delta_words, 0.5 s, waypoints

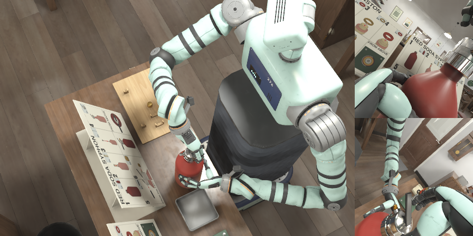R 72 1380 498, -1 100 0, 61 1 -79, 61, tips 12 2 104, 18 77 105, 4 76 106. L 79 1529 483, -66 9 75, 75 0 66, 81, tips 13 15 101, 18 -89 104, 4 -89 106. Base. Camera 1677, 2 91 40, 100 -2 0

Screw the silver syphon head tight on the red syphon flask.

R left 1 up 35 tipaway 1 ccw 59 open 1t500500500i500501500m500500500 L right 0 tipaway 0 close 4t499494501i499507502m500502500 B500500500
